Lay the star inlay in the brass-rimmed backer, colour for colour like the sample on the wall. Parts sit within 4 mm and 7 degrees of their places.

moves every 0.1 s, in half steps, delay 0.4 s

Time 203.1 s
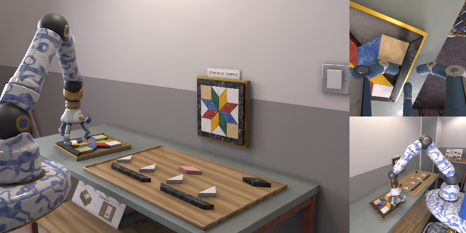C512 R395608621490599496407490465040t500472632i524514632m476514633e402490562

R588500412497566497500
R588500412497566497500
R588500412497564497500
R589500410497564497500
R588502412497566497500
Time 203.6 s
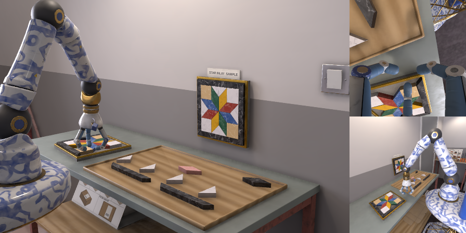C512 R420608597492600503404491527040t500472632i524514632m476514633e404483546

R588504412496566499500
R590504412496564499500
R590504412497564497500e527510492
R590504412497566497500
R588506412496566499500
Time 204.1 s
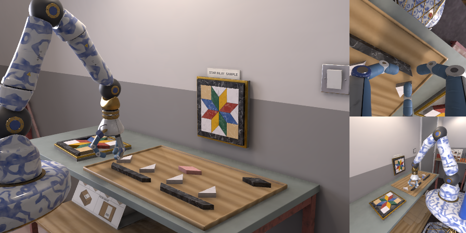C512 R441608575495600505434493575040t500472632i524514632m476514633e407482539

R588506412496564499500
R590506412494564499500
R590508414496566499500
R590510414496566499500
R588510412496564501500
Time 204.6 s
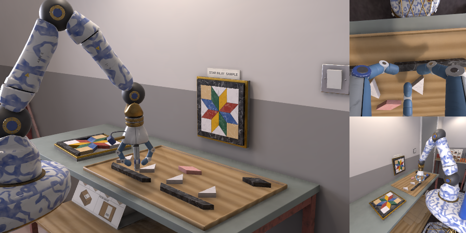C512 R466609551498600504491496599040t500472632i524514632m476514633e416485535

R586510413498562501500
R572512429498552500500
R553512449498538500500
R529506474499522498500
hold
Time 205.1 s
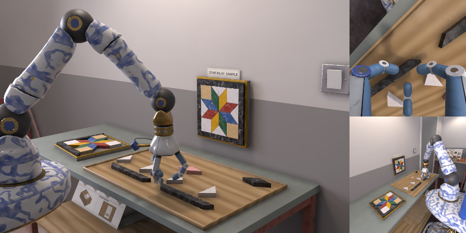C512 R493612524498600501556500583040t500472632i524514632m476514633e435497531

hold
hold
hold
hold
hold
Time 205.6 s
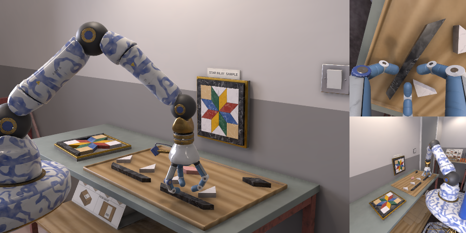C512 R503614515499600500575501566040t500472632i524514632m476514633e440502530

R500500502
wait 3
R500514500
R500526500
R500524500e512514509
R500516500e508510510
R500508500498498500500e503506503
